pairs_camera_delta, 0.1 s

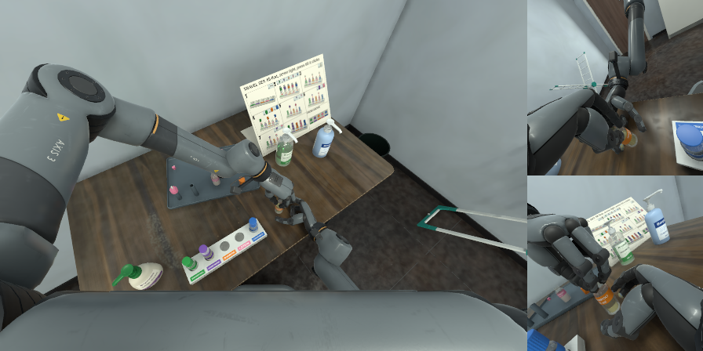R 63 123 741, -88 2 47, 26 -81 52, 54, tips 17 12 123, 27 82 125, 6 82 124, -13 40 66. L 52 90 687, 6 54 84, -94 -25 23, 7, tips 17 -35 123, 24 -55 124, 6 -61 124, -14 -43 56. Base. Head 0 57. Camera 727, 0 -54 -84

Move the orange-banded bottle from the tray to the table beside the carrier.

R: position x=+0 y=+0 z=+0 rotation rx=+0.1 ry=-0.1 rz=-0.1 grip=-1 thumb thumb_x=+0 thumb_y=+0 thumb_z=+0 index index_x=+0 index_y=+0 index_z=+0 middle middle_x=+0 middle_y=+0 middle_z=+0 ring ring_x=+0 ring_y=+0 ring_z=+0 | L: position x=+0 y=+11 z=+16 rotation rx=+0.1 ry=+0.1 rz=+0.3 grip=-7 thumb thumb_x=+1 thumb_y=-16 thumb_z=-6 index index_x=+0 index_y=+6 index_z=-2 middle middle_x=+0 middle_y=+12 middle_z=-5 ring ring_x=+0 ring_y=+0 ring_z=+0 | base forward=+0 left=+0 turn_left=+0.0
